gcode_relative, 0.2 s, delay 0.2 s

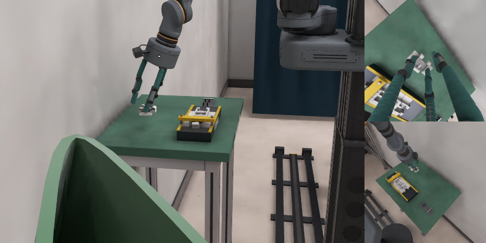R 562 186 80, 36 1 -93, 93 4 36, 49. Camera 174 1561 490, 18 -93 -31, -98 -19 -1

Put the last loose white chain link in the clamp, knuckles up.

G91 G1 X-28.8 Y-24.9 Z8.1 A-0.7 B-0.1 C-16.6 S46.2
